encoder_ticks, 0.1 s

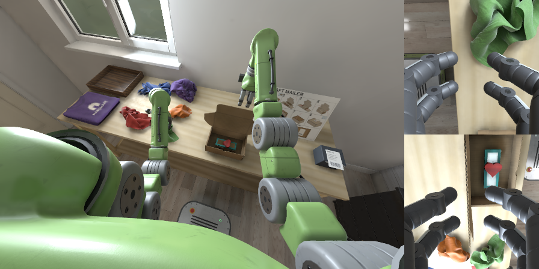R joints -17 48 41 29 75 -165 -88, 636 -28 1153, -1 -1 -100, -100 0 1, 28, tips 18 -22 147, 18 22 147, -18 21 147, -18 -22 147. L joints 18 -6 46 79 56 -155 -139, 467 369 975, 1 17 -99, 100 -4 0, 30, tips 19 23 146, 18 -23 147, -18 -23 147, -18 22 146. Torso joints 791. Base. Head 17 57. Camera 101 23 1624, 51 16 -84, 30 -95 0
1855,2592,2510,2382,2905,167,1050,28,18,-22,147,18,22,147,-18,21,147,-18,-22,147,2257,1980,2576,2946,2680,288,462,30,19,23,146,18,-23,147,-18,-23,147,-18,22,146,791,0,0,2048,2245,2700

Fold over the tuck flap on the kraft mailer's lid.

1854,2598,2494,2390,2900,172,1046,28,18,-22,147,18,22,147,-18,22,147,-18,-22,147,2257,2006,2599,2888,2731,296,495,30,19,23,146,18,-23,147,-18,-23,147,-18,23,146,791,0,0,2048,2245,2700
